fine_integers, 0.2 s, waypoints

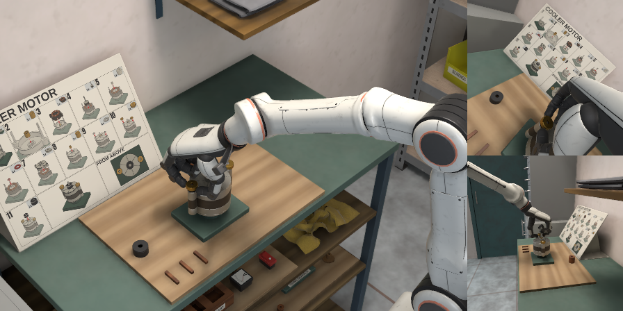R 653 39 123, 3 0 -100, 99 13 3, 12, tips 25 43 155, 25 91 157, 9 62 105, -14 57 93, -31 56 84. Camera -165 944 1325, 46 -59 -67, -78 -63 2
65302,3873,12318,20500,23437,335,1211,2512,4305,15485,2478,9068,15681,900,6224,10472,-1387,5745,9327,-3067,5599,8368

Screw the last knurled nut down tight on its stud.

65293,4080,12334,19016,24530,587,1231,2470,4324,15486,2480,9008,15672,896,6225,10551,-1389,5744,9303,-3040,5598,8409
